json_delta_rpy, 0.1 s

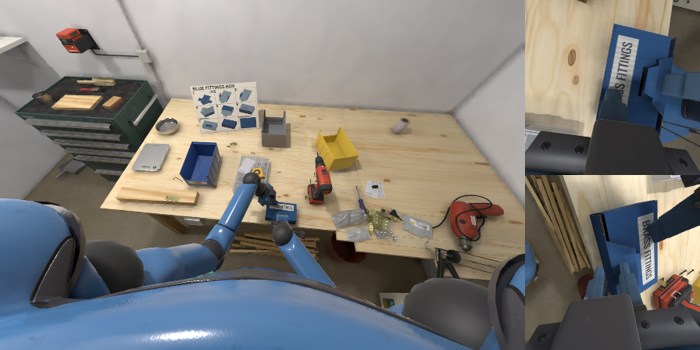R 390 -51 863, 53 -2 -85, 85 -3 53, 21. L 478 -16 867, 0 -48 -88, -100 1 -1, 0. Base. Camera 99 7 1685, 55 6 -83, 10 -99 0

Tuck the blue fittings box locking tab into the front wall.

{"right": {"position": {"x": -1.0, "y": -0.4, "z": -1.3}, "grip": 0.22}, "left": {"grip": 0.03}}
